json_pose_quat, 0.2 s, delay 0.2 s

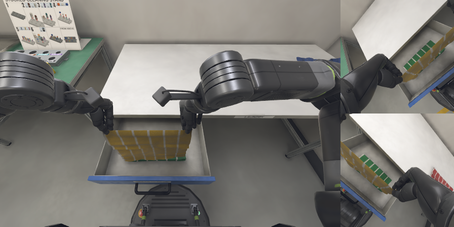R 326 -51 953, -28 0 -96, 94 20 -28, 0, tips 15 35 125, 21 48 125, 4 49 125, -13 47 122, -28 49 109. L 325 200 952, -28 0 -96, -94 20 27, 0, tips 15 -34 125, 21 -47 125, 4 -48 125, -13 -47 122, -27 -49 109. Base. Head 0 47. Camera 126 1 1298, 60 0 -80, 0 -100 0
{"right": {"position": [0.326, -0.051, 0.953], "rotation": [0.111, -0.625, -0.768, 0.092], "gripper": 0.000, "thumb": [0.015, 0.035, 0.125], "index": [0.021, 0.048, 0.125], "middle": [0.004, 0.049, 0.125], "ring": [-0.013, 0.047, 0.122], "little": [-0.028, 0.049, 0.109]}, "left": {"position": [0.325, 0.200, 0.952], "rotation": [0.111, 0.625, -0.768, -0.088], "gripper": 0.000, "thumb": [0.015, -0.034, 0.125], "index": [0.021, -0.047, 0.125], "middle": [0.004, -0.048, 0.125], "ring": [-0.013, -0.047, 0.122], "little": [-0.027, -0.049, 0.109]}, "base": [0.000, 0.000, 0.000], "head": [0.000, 0.821]}

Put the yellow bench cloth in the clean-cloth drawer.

{"right": {"position": [0.348, -0.051, 0.925], "rotation": [0.093, -0.632, -0.766, 0.077], "thumb": [0.016, 0.045, 0.122], "index": [0.020, 0.043, 0.123], "middle": [0.005, 0.047, 0.124], "ring": [-0.013, 0.048, 0.122], "little": [-0.028, 0.050, 0.109]}, "left": {"position": [0.346, 0.200, 0.925], "rotation": [0.094, 0.635, -0.763, -0.074], "thumb": [0.015, -0.047, 0.122], "index": [0.020, -0.043, 0.123], "middle": [0.005, -0.046, 0.124], "ring": [-0.013, -0.048, 0.122]}}
